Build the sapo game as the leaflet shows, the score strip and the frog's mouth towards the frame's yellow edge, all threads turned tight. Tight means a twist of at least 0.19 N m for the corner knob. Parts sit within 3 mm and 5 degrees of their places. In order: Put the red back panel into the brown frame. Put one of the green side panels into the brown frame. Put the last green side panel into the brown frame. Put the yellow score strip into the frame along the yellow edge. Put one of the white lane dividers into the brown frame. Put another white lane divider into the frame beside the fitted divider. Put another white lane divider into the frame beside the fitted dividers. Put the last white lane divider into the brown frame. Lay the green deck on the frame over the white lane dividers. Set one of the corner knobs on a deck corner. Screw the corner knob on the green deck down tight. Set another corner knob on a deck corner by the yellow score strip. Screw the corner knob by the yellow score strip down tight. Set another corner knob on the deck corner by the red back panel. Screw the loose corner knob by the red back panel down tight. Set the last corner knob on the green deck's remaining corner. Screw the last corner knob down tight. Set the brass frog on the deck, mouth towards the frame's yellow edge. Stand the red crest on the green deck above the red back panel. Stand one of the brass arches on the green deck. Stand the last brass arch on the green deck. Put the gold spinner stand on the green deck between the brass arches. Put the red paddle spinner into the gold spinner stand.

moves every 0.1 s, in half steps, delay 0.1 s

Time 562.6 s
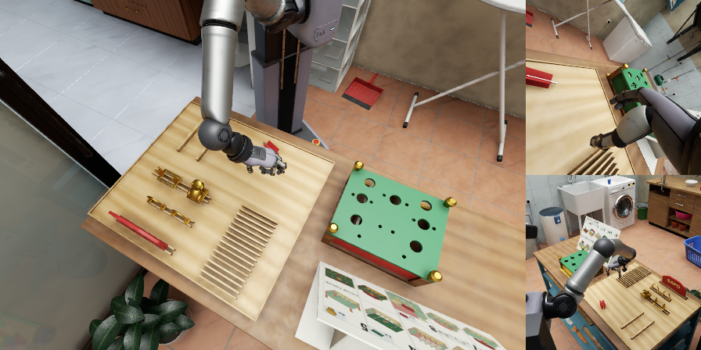C561 R492650338500600500600500499062t512502605i520577605m505576605r491534555e479564395

R350516489500544500500e443542504
R348516488502544501500
R351516487500542500500
R353518486499542502500
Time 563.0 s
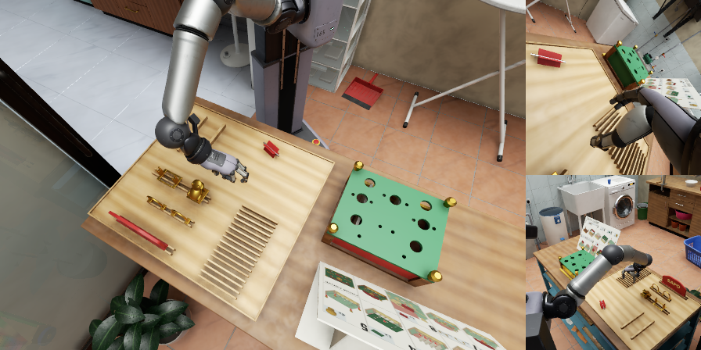C561 R469652336501600500597500475062t512502605i520577605m505576605r491534555e470570396

R362524489499540502500
R393534493499532502500
R431542497
R467534498499510502500
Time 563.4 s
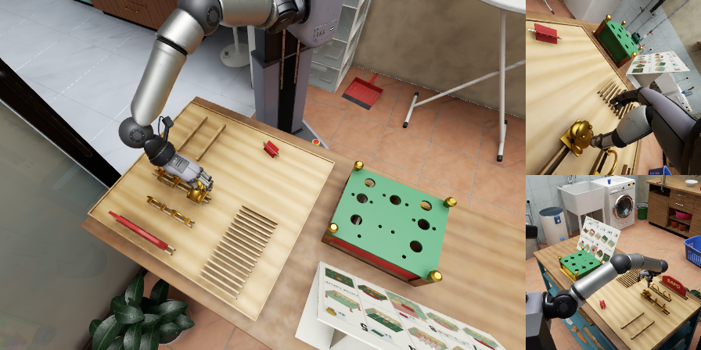C561 R447656334500600501589500455062t512502605i520577605m505576605r491534555e462580397

R487520499
hold
hold
hold
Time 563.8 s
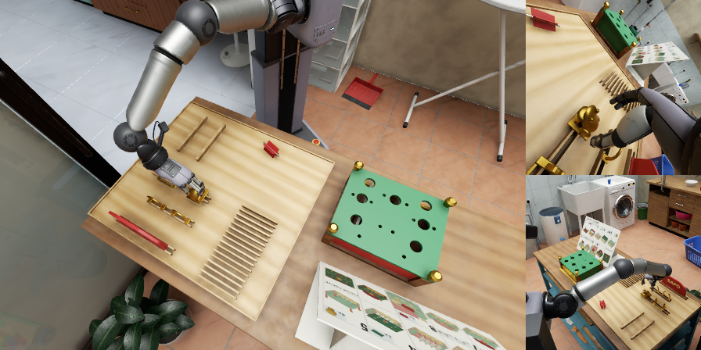C561 R442661334500600500587500451062t512502605i520577605m505576605r491534555e460584396

hold
hold
hold
R504500501
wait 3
R502516501
R502536501
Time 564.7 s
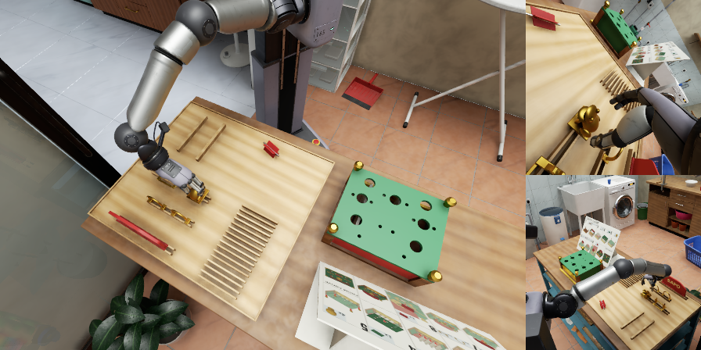C561 R443661334500600500587500451062t512502605i520577605m505576605r491534555e460585396

R502554501
R503562499
R503562499
R502554501
